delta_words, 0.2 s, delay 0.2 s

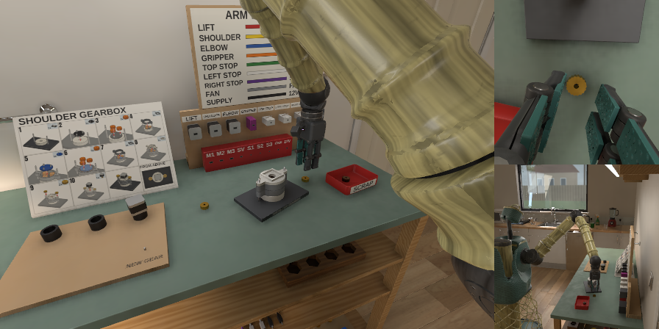R 187 366 698, 0 100 -1, -41 0 91, 32. Camera 1263, -2 47 88, 100 3 0

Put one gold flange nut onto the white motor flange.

R left 1 down 4 tipaway 0
